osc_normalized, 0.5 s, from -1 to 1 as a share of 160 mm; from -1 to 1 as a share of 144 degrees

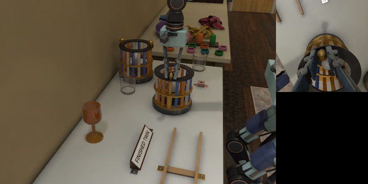R 497 161 196, 0 0 -100, 100 -3 0, 22. Base. Camera 371 1114 669, 23 -83 -51, -96 -27 0

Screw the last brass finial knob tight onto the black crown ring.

[0.000, 0.000, 0.000, 0.000, 0.000, -0.009, 0.50, 0.000, 0.000, 0.000]
